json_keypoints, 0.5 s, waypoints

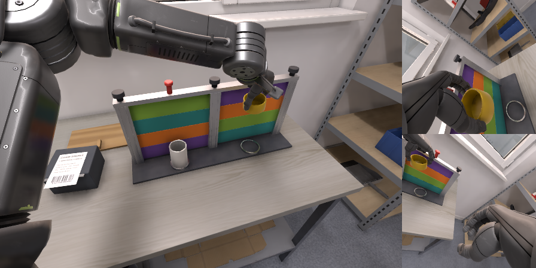R 444 -259 323, 0 0 -100, 99 15 0, 21, tips 13 22 104, 20 56 105, 6 57 106, -8 34 55, -18 33 50. L 593 42 230, 24 12 -96, -90 41 -17, 52, tips 13 -5 105, 20 -70 105, 5 -69 105, -8 -35 49, -18 -34 44. Base. Head 20 41. Camera 132 27 498, 70 25 -66, 34 -94 0
{"right": {"points": [443.7, -259.5, 443.3, 423.1, -262.4, 323.3, 464.0, -256.2, 323.3], "thumb": [13.1, 22.2, 104.0], "index": [19.8, 55.7, 104.9], "middle": [5.9, 56.7, 105.8], "ring": [-8.4, 33.7, 55.3], "little": [-18.1, 32.7, 50.0]}, "left": {"points": [564.9, 27.7, 345.9, 560.9, 57.3, 224.2, 625.6, 27.6, 236.3], "thumb": [13.0, -4.7, 104.6], "index": [20.0, -69.6, 105.3], "middle": [5.0, -69.2, 105.4], "ring": [-8.2, -34.7, 48.9], "little": [-18.2, -34.5, 43.9]}, "base": [0.0, 0.0, 0.000], "head": [0.343, 0.722]}

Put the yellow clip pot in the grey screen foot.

{"right": {"points": [443.6, -258.7, 443.4, 422.8, -261.7, 323.4, 464.3, -255.3, 323.4], "middle": [5.9, 56.7, 105.7], "little": [-17.9, 32.7, 50.1]}, "left": {"points": [607.0, 14.2, 217.0, 609.4, 41.6, 96.7, 660.2, 16.5, 105.7], "thumb": [12.8, -12.5, 104.6], "index": [19.6, -65.0, 105.2], "middle": [5.0, -65.8, 104.8], "ring": [-8.3, -33.8, 50.0], "little": [-18.0, -34.5, 43.9]}, "base": [-0.1, 0.1, 0.000]}
